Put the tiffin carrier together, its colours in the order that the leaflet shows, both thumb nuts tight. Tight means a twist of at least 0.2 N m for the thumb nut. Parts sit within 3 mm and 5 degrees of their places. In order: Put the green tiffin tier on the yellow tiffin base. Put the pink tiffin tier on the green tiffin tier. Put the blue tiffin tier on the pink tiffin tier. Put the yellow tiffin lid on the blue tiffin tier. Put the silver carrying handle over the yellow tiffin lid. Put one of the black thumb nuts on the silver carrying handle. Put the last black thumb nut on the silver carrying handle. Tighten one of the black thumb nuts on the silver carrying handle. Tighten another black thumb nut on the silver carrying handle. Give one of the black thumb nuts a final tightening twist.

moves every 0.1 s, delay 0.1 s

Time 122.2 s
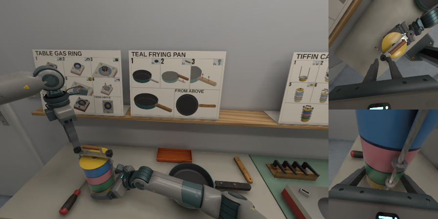C528 R424660356416550523527500596115e560627310 L409596358500600500580500440035e354540294 E505528

L501499499501435500500e501496500
L501499499500435500500
L501498499500434500500
L501498499500434500500
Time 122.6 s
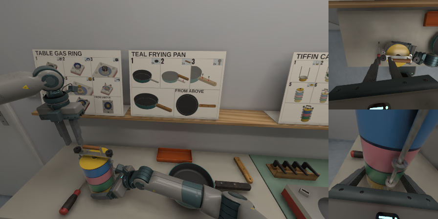C528 R424659356416550523527500596115e560626310 L409596358500600500599500515035e354539294 E505528

L501499499500435500500e501497501
L501499499500435500500
L501499498500435500500
L501499498500434500500e501496500
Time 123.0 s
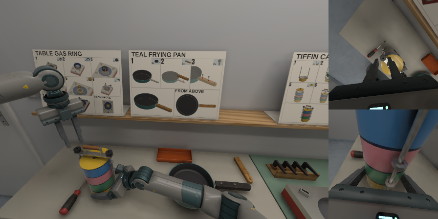C528 R424660356416550523527500596115e560627310 L409597358500600500549500587035e354538294 E505528

L501499498500435500500
L501498499500435500500
L501503499500449500500
L501510499500470500500
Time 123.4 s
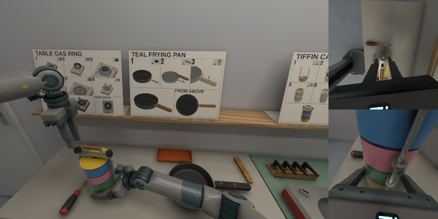C528 R424660356416550523527500596115e560627310 L409597358500600500481500598035e354537293 E505528

L501517499e500503501
L501521498
L501518499
L501513498
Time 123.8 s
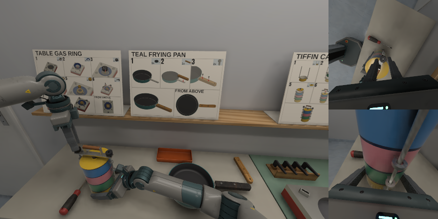C528 R424660356416550523527500596115e560626310 L409602358500600500456500590035e354538293 E505528

L501506499
hold
hold
L501499499500500500465
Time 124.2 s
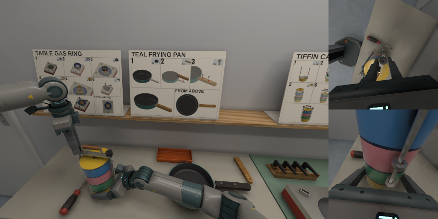C528 R424660356416550523527500596115e560626310 L409605358500600500456500590035e354539293 E505528

hold
hold
hold
hold
L501499499500514500500
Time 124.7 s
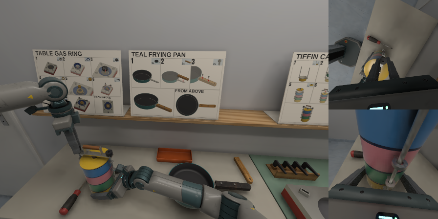C528 R424660356416550523527500596115e560627310 L409605358500600500456500590025e354539294 E505528

L501499499500535500500
L501499499500554500500
L501499499500563500500e500502501
L501499499500565500500
